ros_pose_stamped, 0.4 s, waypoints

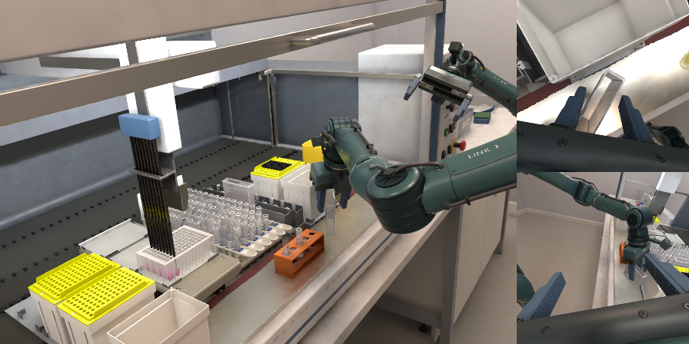R 418 -104 260, -1 95 -30, 91 13 39, 110. L 570 108 58, 27 -21 -94, -63 -77 -1, 46. Camera 64 976 539, 60 -72 -36, -79 -61 -8
right_pose: {position: {x: 0.4180, y: -0.1045, z: 0.2601}, orientation: {x: -0.434, y: -0.678, z: -0.495, w: 0.327}}
right_gripper: {position: 0.1100}
left_pose: {position: {x: 0.5702, y: 0.1079, z: 0.0580}, orientation: {x: 0.927, y: -0.333, z: 0.163, w: 0.054}}
left_gripper: {position: 0.0465}

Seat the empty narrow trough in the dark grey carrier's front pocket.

right_pose: {position: {x: 0.4180, y: -0.1045, z: 0.2600}, orientation: {x: -0.434, y: -0.678, z: -0.495, w: 0.327}}
left_pose: {position: {x: 0.5702, y: 0.1079, z: 0.0581}, orientation: {x: 0.927, y: -0.333, z: 0.163, w: 0.053}}
left_gripper: {position: 0.0414}
